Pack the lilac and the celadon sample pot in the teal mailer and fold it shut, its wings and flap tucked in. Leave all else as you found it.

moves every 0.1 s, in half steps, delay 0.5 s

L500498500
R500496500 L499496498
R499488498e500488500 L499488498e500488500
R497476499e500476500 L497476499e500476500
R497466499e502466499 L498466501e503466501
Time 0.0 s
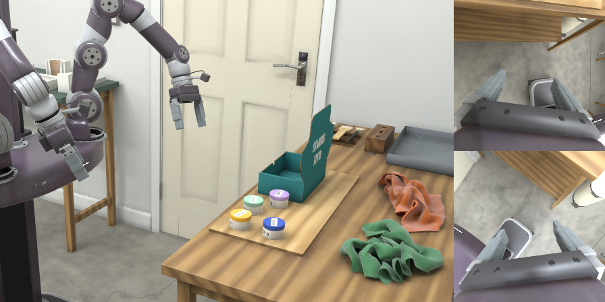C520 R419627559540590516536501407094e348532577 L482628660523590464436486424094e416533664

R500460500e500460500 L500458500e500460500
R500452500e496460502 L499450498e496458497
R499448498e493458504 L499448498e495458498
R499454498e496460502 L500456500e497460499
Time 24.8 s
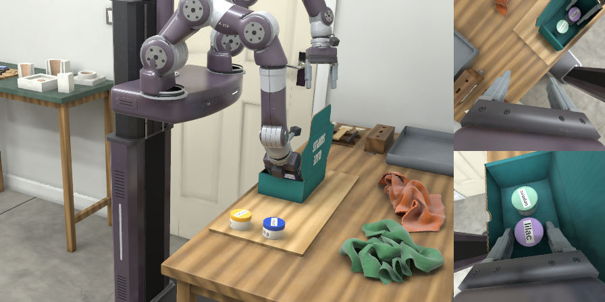C520 R555652618528579555589500455065e525539590 L587599688504595471401501489075e541489699

R467430438500504496495 L491530491509534496496
R468430436500504496500 L493530490509534496500
R469432435 L493530490507534496497
R478432433499502498500 L493530490507534496500
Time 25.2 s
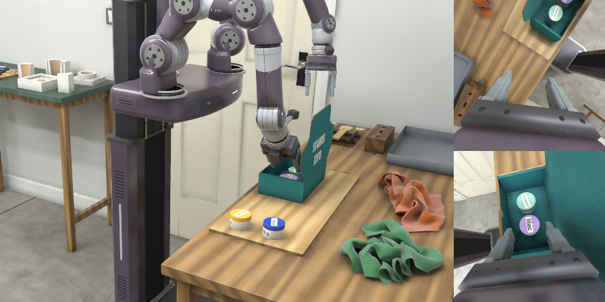C520 R552637611529579554589499454065e520526586 L586605687499597476401502513067e546491698

R491438433497502499496 L494530492509534496496
R523458444496500502500 L494530492509534496500
R555478459496496504493 L496530491509536496497
R569494495499494507500 L497530490507534496500
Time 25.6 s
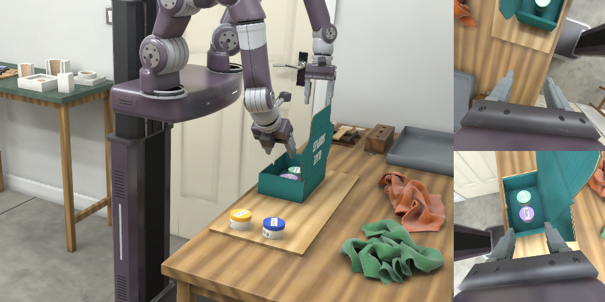C520 R546622597534578553587495451060e509513580 L585612684496598483408503539060e551494695

R568498528504494507491 L496530493507532496495
R547496539504494504500 L494524496505526497500
R522494534505496502500 L495512498504516498500
R505494520 L495504498502508499500
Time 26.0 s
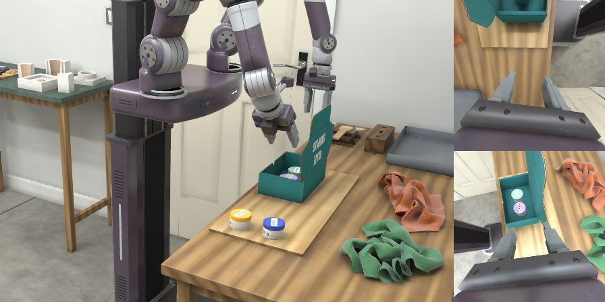C520 R548611584534579551587494451049e501505577 L583620682495599490422503563053e556498691

hold
hold
R499500498500500500496
hold
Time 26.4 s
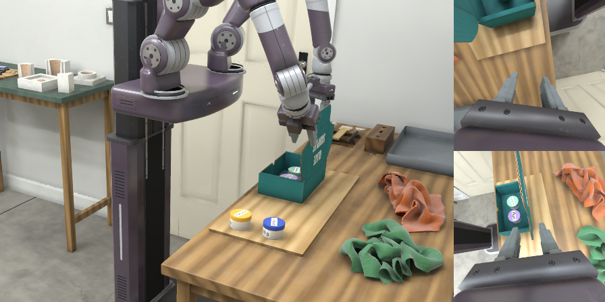C520 R561611589528579555589500455040e510508579 L583626681496600496438501578048e560502687

R498498501
hold
hold
hold
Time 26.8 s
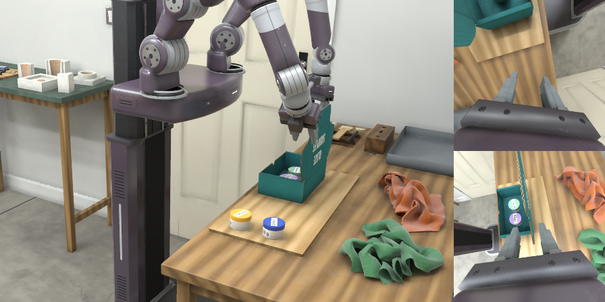C520 R561610590528579555589500455040e511508580 L583626680496600496440500580048e560503687

R501508506 L497502499502504499497
R506520513 L497506499502508499497
R512534523 L497506499502508499500
R514546533500502500494 L499504498502508499500
R516552537 L499502498
R516548537499500498486 L497500499
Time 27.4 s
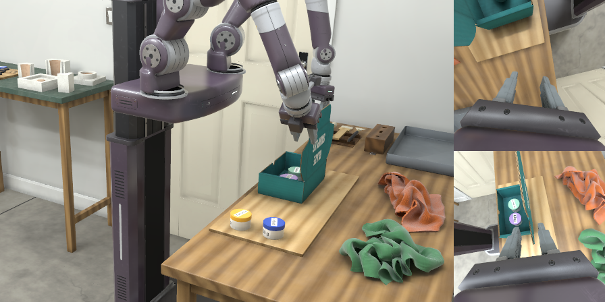C520 R561610590528579555589500455036e511508580 L583626680496600496439500580048e560503687

R513536529
R506524517
R502510508
R499502503
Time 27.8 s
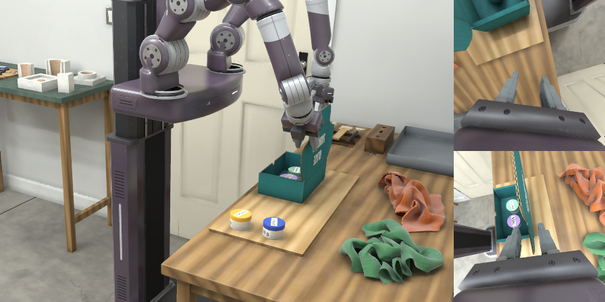C520 R564618595527579555589501455036e516513581 L583628680496600498445499583045e561504686

hold
hold
R497498499500500500478
hold
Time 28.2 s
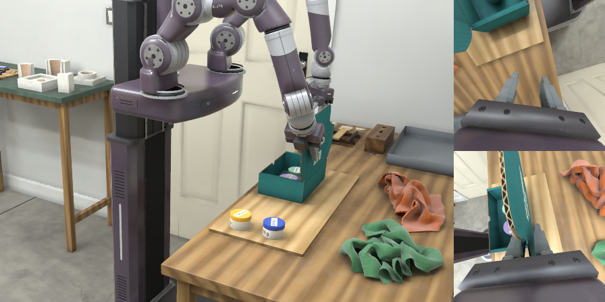C520 R567627601527579555589500455022e521520583 L583628680496600498445499583045e561504685

hold
R498498501
hold
hold
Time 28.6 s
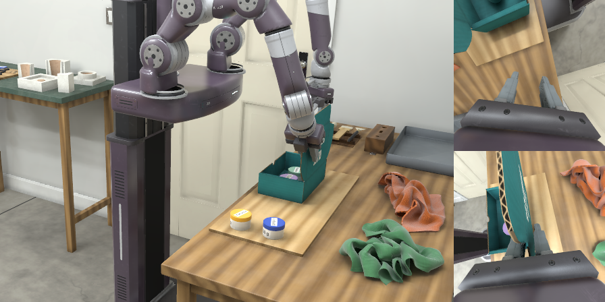C520 R567627601528579555589500455022e521520583 L582628680496600498445499583045e561504685

L503500501501500497500
L520502504500504491500
L551504503500512482500
L587506503503520470500
L623502499503528458500
L653494488500536446500
L674480473497544437500
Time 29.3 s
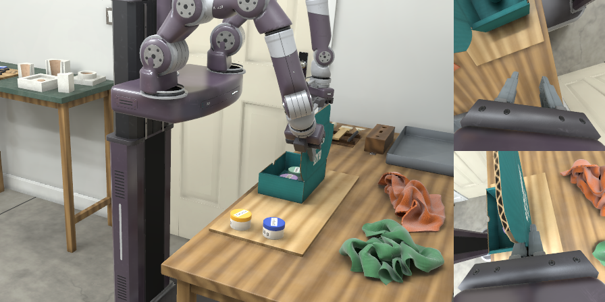C520 R567627601528579555589500455007e521520583 L583628680497600499445500583045e561504685

Re502500499 L685460454494552429500e527546509
L678442431489562425500
L648426408486570422500
L608416390482578424500
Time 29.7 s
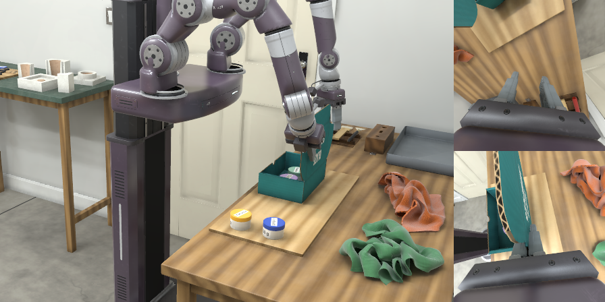C520 R567627601528579555589500455007e521520583 L602629680518598498459509591045e564508686

L557416382478586430500
L502428387478590439500
L457452410484592450500
L422478438490590458500
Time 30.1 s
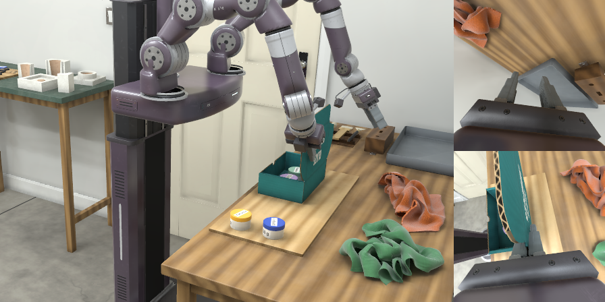C520 R567627601528579555589500455007e521520583 L641623669559578477506524597045e571518687

L395500465493588468500
L382516492496584479500
L378526516502580486500
L384532536505572493500
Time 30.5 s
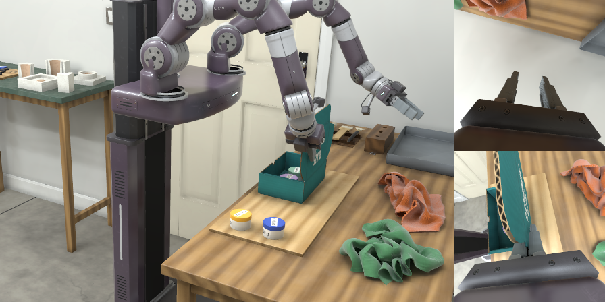C520 R567627601528579555589500455007e521520583 L655606644559538428572517568045e578529690

L395532546506562499500
L412526548508550503500
L431520546509540504500
L449514537506530504500
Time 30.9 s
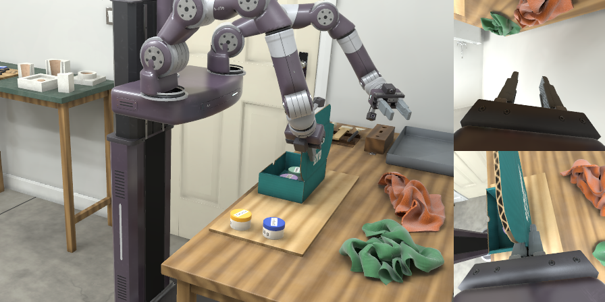C520 R567627601528579555589500455007e521520583 L635606636509524403600498509045e583539694

L467508523505518502500
L485502510503508501500
hold
hold
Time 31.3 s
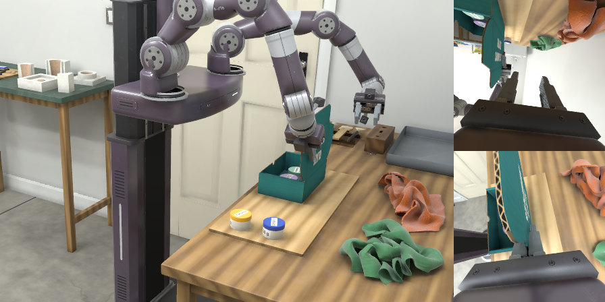C520 R567627602528579555589500455007e521520583 L613612645466528410593496464045e584545697

L490506489
L482516478502502499500
L470526468
L458530465500502500500
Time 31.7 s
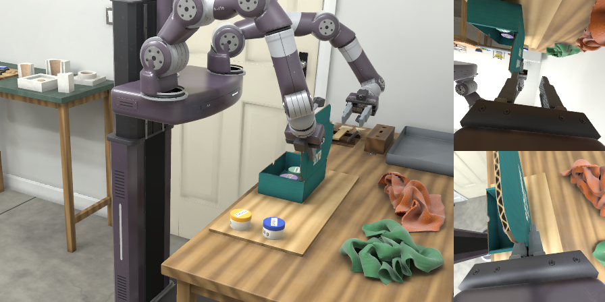C520 R567627602528579555589500455007e521520583 L606615651453531417587499451045e585547698

L454518485500502500500
L454506505
L453498508
L452496497
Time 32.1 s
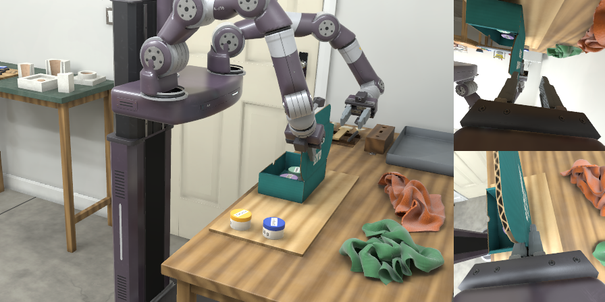C520 R567627602528579555589500455007e521520583 L604617648452531418587500450045e585547696

L455494482
L462494470500502500496
L470494462
L477494458500500500484
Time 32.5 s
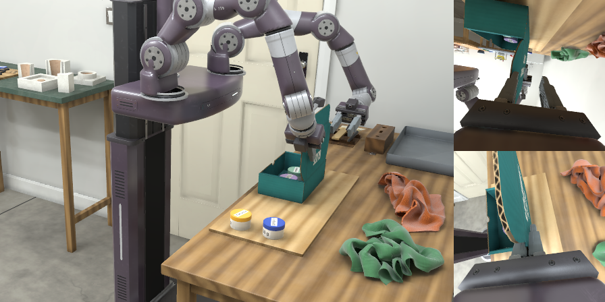C520 R567627602527579555589500455007e521520583 L595621645452531418586500449044e584546694

L483494462
L488496468
L495498482
hold
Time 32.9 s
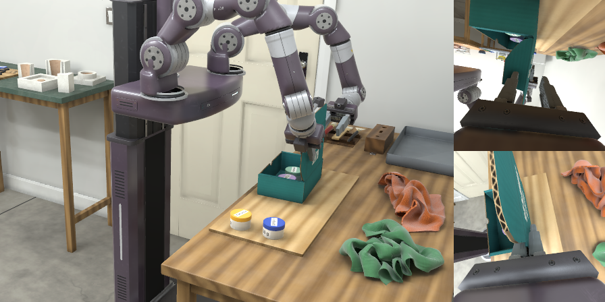C520 R567627601527579556590500456007e521520583 L586620642451531418586499449042e582541692

hold
L497498499500498500484
hold
L496498497500500500500
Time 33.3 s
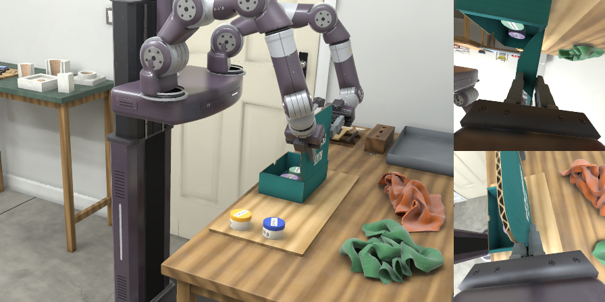C520 R567627601528579555589500454007e521520583 L583620635451532419586500448026e581539686

L496498497500500500497
hold
hold
L497500499500500500495
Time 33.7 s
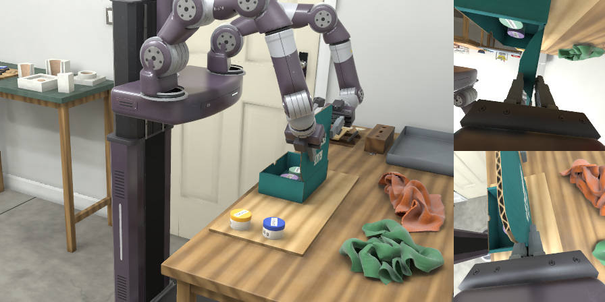C520 R567627601528579555589500454007e521520583 L582620634451531418586500449026e581539686

hold
hold
hold
R498496501500500500514
